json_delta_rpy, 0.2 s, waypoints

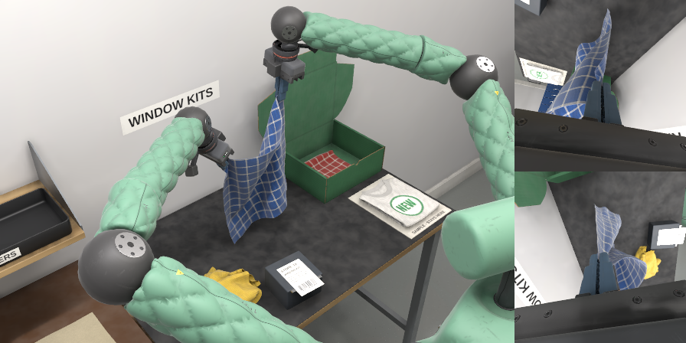R 834 -136 474, 13 0 -99, -99 -1 -13, 2. L 819 77 352, 18 -50 -85, 97 24 7, 2. Base. Camera -197 761 1223, 63 -50 -59, -63 -78 -2

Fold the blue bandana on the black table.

{"right": {"position": {"x": -3.4, "y": -1.8, "z": -15.7}, "rotation": {"roll": 0.0, "pitch": 0.0, "yaw": 0.1}}, "left": {"position": {"x": -0.5, "y": 22.8, "z": 13.8}, "rotation": {"roll": 6.8, "pitch": 1.3, "yaw": -2.9}, "grip": 0.00}, "base": {"forward": 0.0, "left": -0.1, "turn_left": 0.0}}
